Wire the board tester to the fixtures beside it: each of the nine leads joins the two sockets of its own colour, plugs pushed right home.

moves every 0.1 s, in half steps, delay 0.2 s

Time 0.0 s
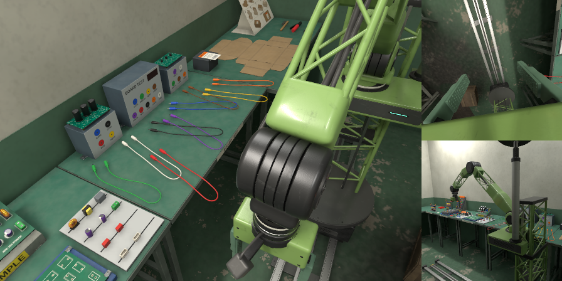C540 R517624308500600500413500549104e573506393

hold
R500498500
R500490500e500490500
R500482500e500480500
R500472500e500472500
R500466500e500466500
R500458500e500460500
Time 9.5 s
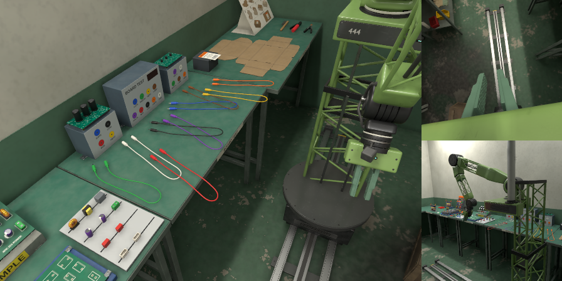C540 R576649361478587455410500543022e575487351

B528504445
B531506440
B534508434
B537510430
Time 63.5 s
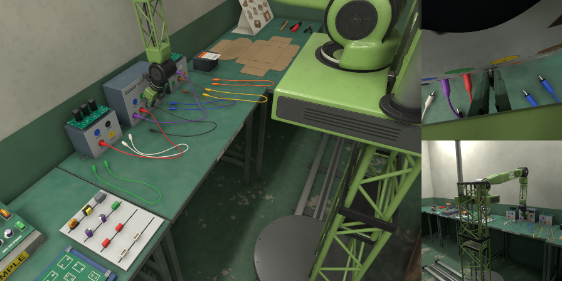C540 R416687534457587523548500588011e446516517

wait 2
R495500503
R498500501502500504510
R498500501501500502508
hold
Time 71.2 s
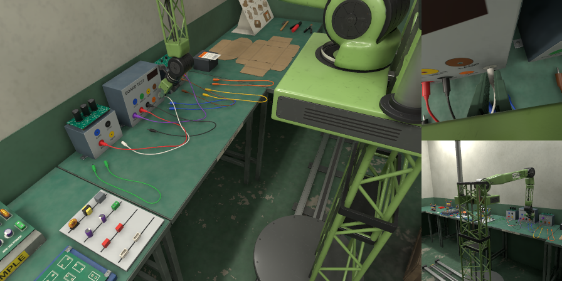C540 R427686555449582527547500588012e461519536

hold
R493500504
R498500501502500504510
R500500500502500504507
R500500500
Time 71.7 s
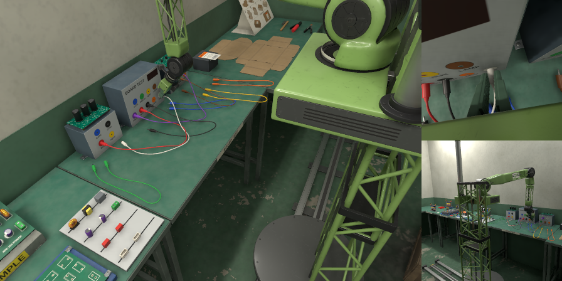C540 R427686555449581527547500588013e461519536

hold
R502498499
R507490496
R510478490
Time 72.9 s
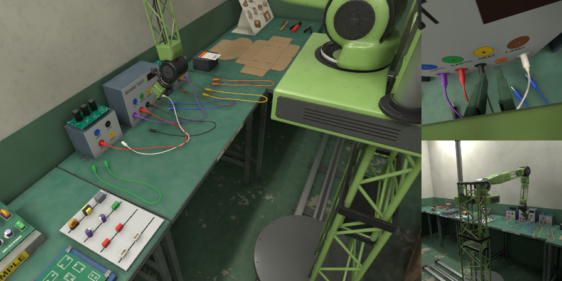C540 R421681534448581528547500588019e449515521

hold
R499500498
hold
hold
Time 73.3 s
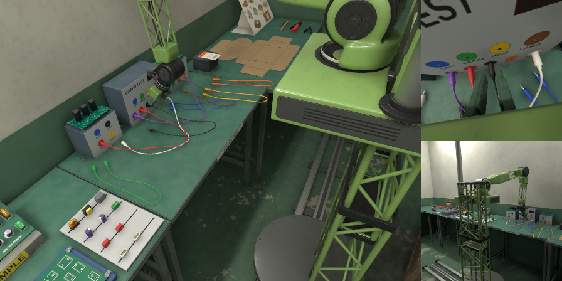C540 R419681532448581528547500588019e447515518

R495506503
R491514505
R486522508
R486524508
R489518506
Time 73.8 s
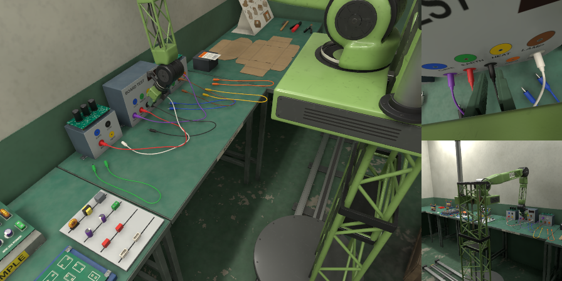C540 R417684533448581528547500588019e446517518

R495508503
R498502501
R500500500500500500481
hold
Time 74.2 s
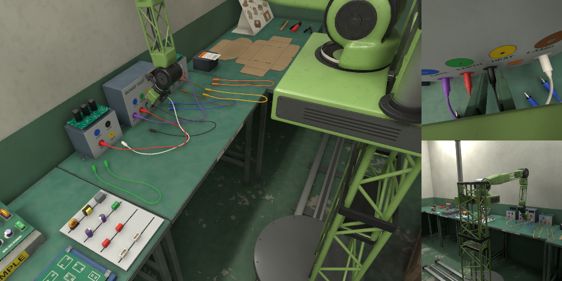C540 R416686534448581528547500588019e446520519

hold
hold
hold
hold
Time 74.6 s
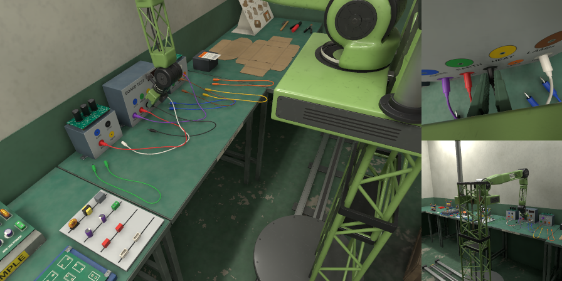C540 R416686534448581528547500588012e446520519

R493500504
R486500508
R484498509
hold
hold
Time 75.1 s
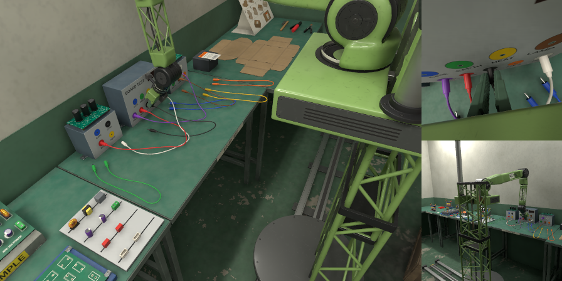C540 R415686534449582527548500588011e446519518

R493498504
R498498501501500502510
R500498500501500502508
hold
hold
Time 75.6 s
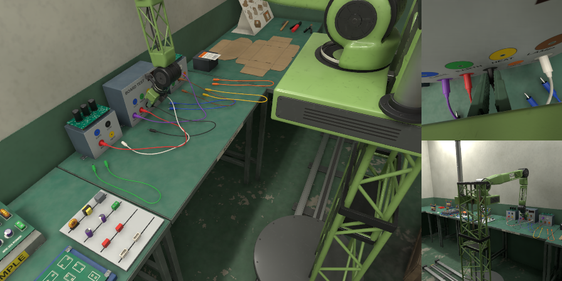C540 R415686534449581527548500588016e446519518

hold
R506490494
R513478486
R511472469500502500500
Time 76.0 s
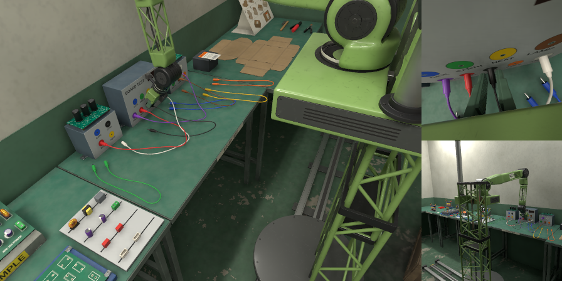C540 R416686534448581528548500588019e446519518

R503476451499506498500
R487490425498510496500
R471500409497512495503
R463506402497514495500
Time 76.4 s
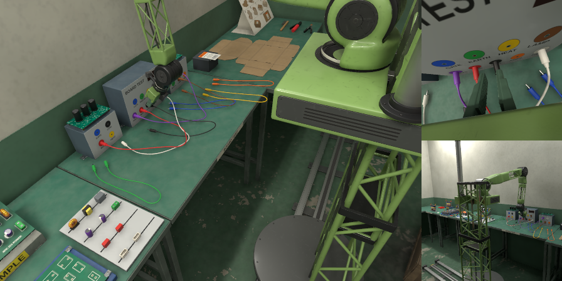C540 R417681526450581529550500587019e441514509

R459506404497514495500
R461508403497514495500
R460510401497514495500
R460514401497514495500
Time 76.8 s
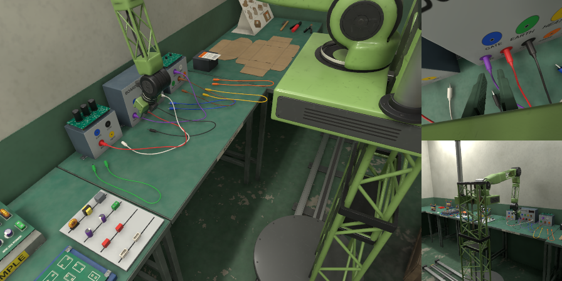C540 R408682502457584532560500580022e428514485

R462514405497512495500
R468512420498510496500
R475508436499508498500
R485506460499506498500
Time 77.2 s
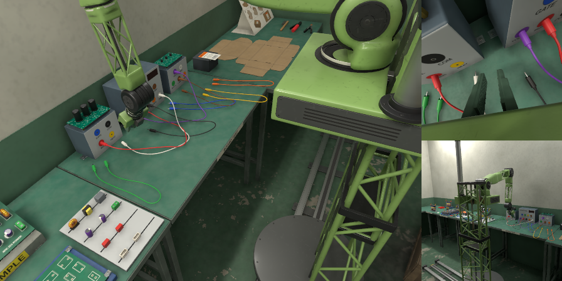C540 R401685484462586534566500575022e419515462

R491504480
hold
R500500500
hold
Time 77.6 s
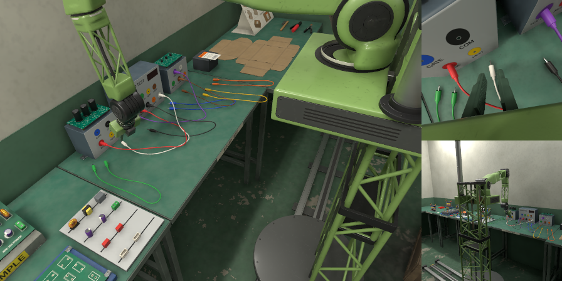C540 R398686477464587535569499572022e417516455

hold
R496512502499502498500
R494528506
R491546509498502501500
R490554510498502501495
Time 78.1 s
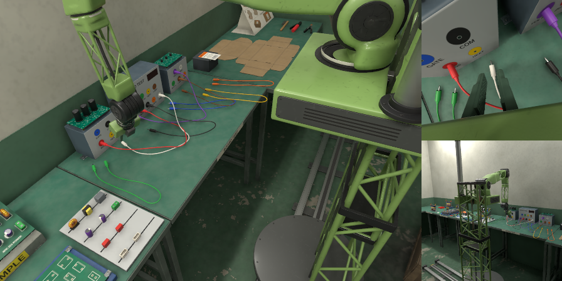C540 R397687477465587535569499572022e417518456

R489542508
R496524505
hold
R500502500
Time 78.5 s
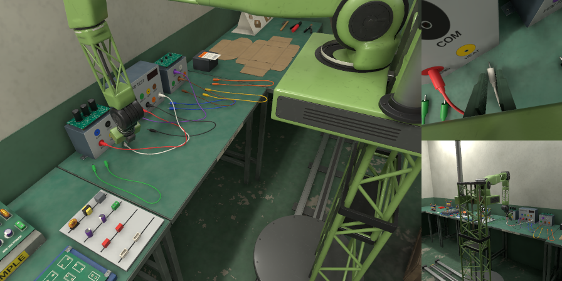C540 R395697479465587535570500571017e416527457

hold
R500500500500500500483
hold
hold
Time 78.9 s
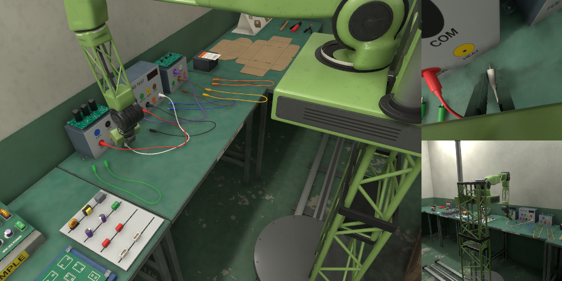C540 R395698479465587535570500571015e416527457

hold
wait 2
R503492496
R507480492
R515462485
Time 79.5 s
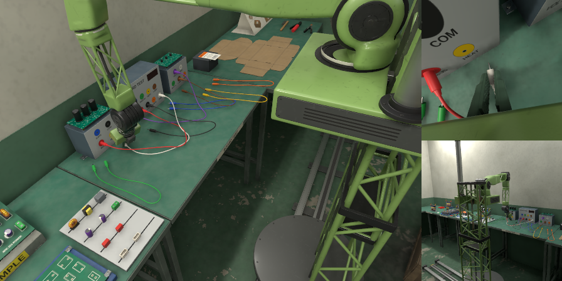C540 R395697479465587534570500571012e416526457

R521448480
R524442478
R524444478
R518458483
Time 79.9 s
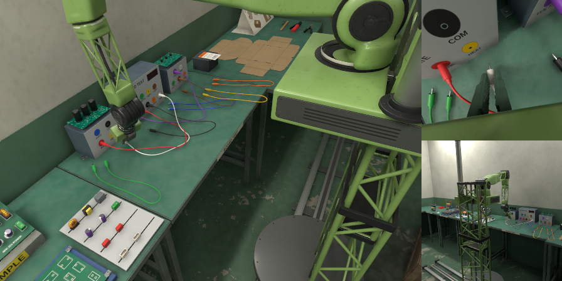C540 R399689475465587534570500571012e417517454

R509474488
R504490495
hold
hold
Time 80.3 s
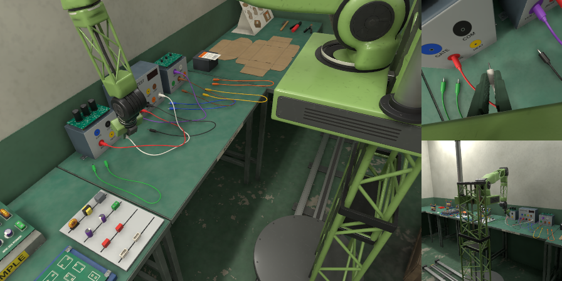C540 R402681472465587535570500571012e418510452

hold
B500499500
B500494500
B500485500
B500473500
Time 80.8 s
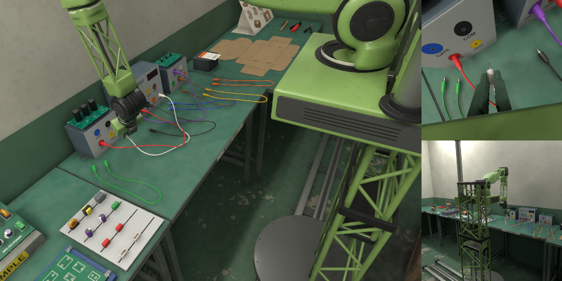C540 R402681473465587535570500571012e418510452

R501498502 B500463500
B500454500
B500447500
R500500500 B500442500
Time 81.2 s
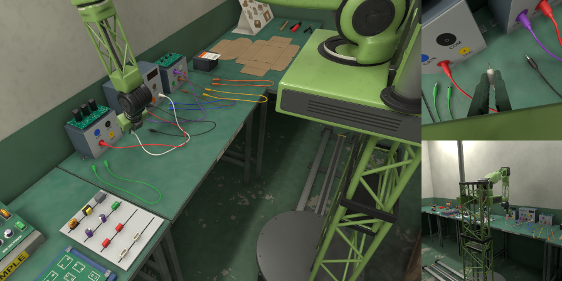C540 R408680483465587535570500571012e425510465

B500439500
B500437500
B499438500
B499441500
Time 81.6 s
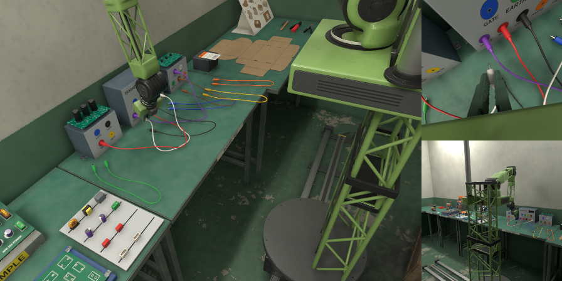C540 R420680506465587535570500571012e438510488

B501445500
B501452500
B499460500
B499470500
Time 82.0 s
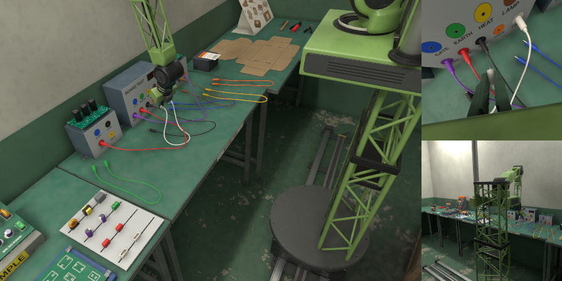C540 R433681530465587534570500571012e449510510

B500480500
B500491500
hold
hold
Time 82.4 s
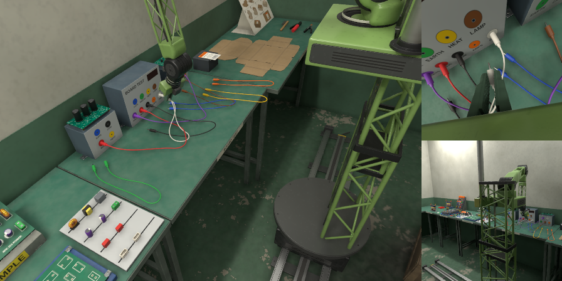C540 R438681539465587534570500571012e454510518

hold
hold
hold
hold
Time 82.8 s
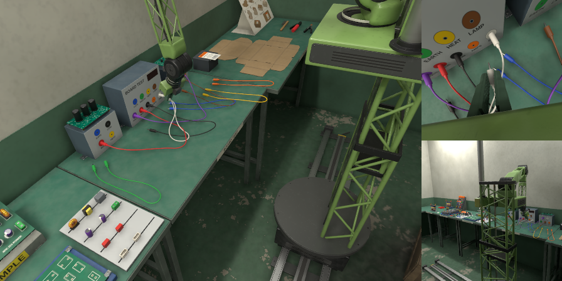C540 R438680538465587535570500571012e454510518

R504496511500498500500
R513490527500496500500
R523480551500492500500
R532474571500490500500
